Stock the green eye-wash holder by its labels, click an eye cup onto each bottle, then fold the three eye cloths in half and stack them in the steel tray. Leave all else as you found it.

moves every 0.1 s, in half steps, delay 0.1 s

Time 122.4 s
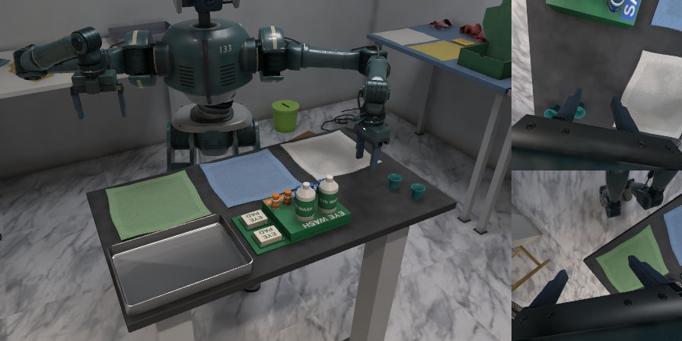C533 R392642546500600500600500506110e332614583 L584672527500600500458500591054e596622601

L573510505500500500503
L573516505
L567522506
L551526507
L533524505
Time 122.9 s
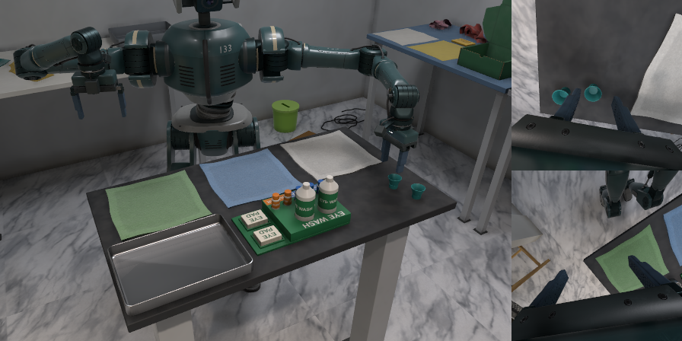C533 R392642546500600500600500506110e332614583 L603677529500600500458500591057e597622604

L514516503
hold
L500500500
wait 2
L500506500
L500514498
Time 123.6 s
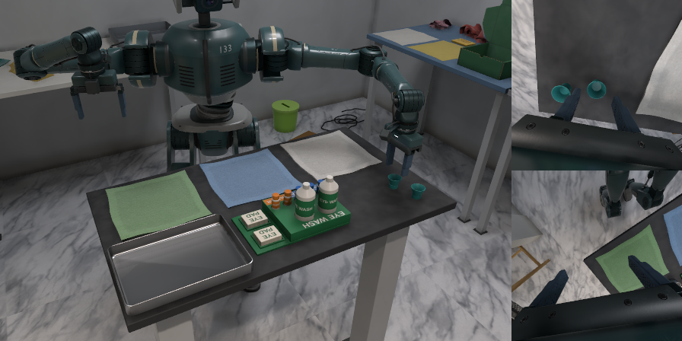C533 R392642546500600500600500506110e332614583 L606679530500600500458500591057e597622604

L500522498
L500528500
L500532500
L498530500e502498496
L498524498
